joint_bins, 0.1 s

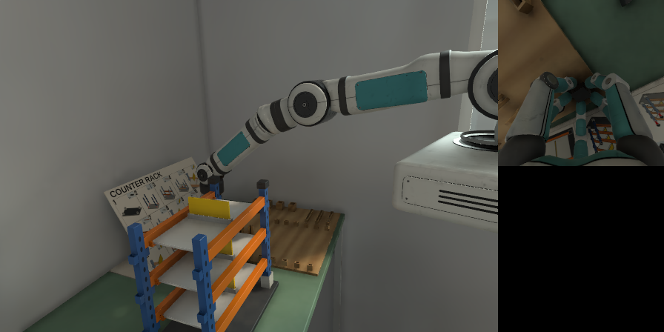R joints -10 89 38 0 53 -11, 751 124 843, 0 0 -100, 93 36 0, 32, tips 0 -24 146, 23 -8 147, 14 19 147, -14 20 147, -23 -7 147. Torso joints 875. Base. Camera -13 699 1368, 69 -67 -26, -71 -71 -5

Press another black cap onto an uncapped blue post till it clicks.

128 128 128 128 128 128 39 128 130 128 126 129 128 127 127 128 129 127 128 129 129 128 128 128 128 128
